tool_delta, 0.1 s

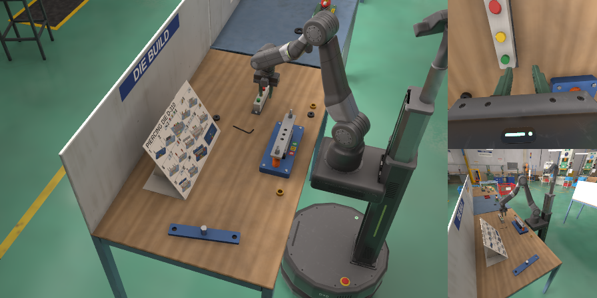R 173 1390 1694, 0 100 0, 95 0 -32, 34. Base. Camera 1493, -1 72 70, 100 2 0

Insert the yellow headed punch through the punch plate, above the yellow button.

R538477511500501500500 B500500500
